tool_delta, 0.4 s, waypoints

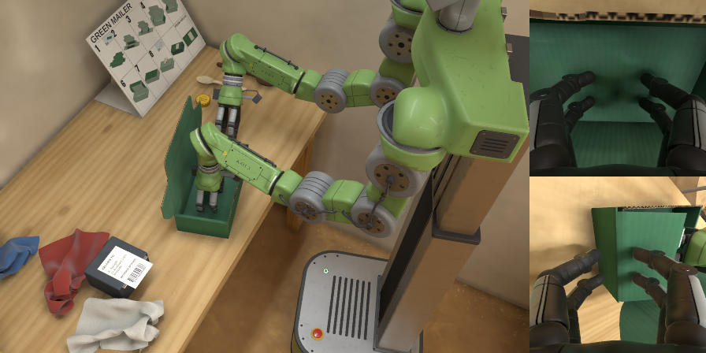R -85 1206 1088, -11 77 -63, -13 -64 -76, 37, tips 18 -26 146, 18 26 146, -18 27 146, -18 -27 146. L -124 1275 910, -2 100 1, -17 0 -99, 54, tips 18 35 146, 18 -35 146, -18 -39 147, -18 37 147. Base. Camera 2113, 2 79 61, 100 -2 0

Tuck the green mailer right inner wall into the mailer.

R499516535514500500508t500496500i500507500m500504500r500496500 L505499517499501500517t500494500i500477501m500507500r500499501 B500500500
